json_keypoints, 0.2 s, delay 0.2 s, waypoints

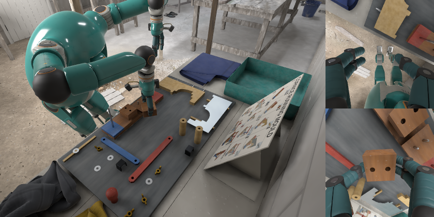R 475 -231 119, 0 0 -100, -45 89 0, 49, tips 0 -33 144, 12 34 146, -12 33 146. L 425 117 202, 0 0 -100, 0 -100 0, 60, tips 0 39 145, 12 -38 147, -12 -38 147. Base. Camera 689 -826 686, -19 72 -67, 97 24 -2
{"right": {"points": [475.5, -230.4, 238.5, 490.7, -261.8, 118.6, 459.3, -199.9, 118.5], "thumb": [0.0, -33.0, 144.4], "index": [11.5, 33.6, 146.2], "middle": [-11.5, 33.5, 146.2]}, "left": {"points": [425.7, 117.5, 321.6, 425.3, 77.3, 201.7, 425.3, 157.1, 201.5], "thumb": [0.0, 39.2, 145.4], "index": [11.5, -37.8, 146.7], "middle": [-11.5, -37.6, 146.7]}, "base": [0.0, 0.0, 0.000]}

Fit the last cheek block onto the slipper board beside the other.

{"right": {"points": [417.5, -158.7, 239.4, 439.5, -173.2, 119.2, 392.8, -144.7, 119.6], "thumb": [0.0, -1.8, 133.3], "index": [11.5, 6.7, 139.2], "middle": [-11.5, 6.6, 139.2]}, "left": {"points": [425.2, 116.9, 322.3, 425.1, 76.3, 202.3, 425.1, 157.4, 202.3], "thumb": [0.0, 39.9, 145.3], "index": [11.5, -38.2, 146.7], "middle": [-11.5, -37.9, 146.7]}}
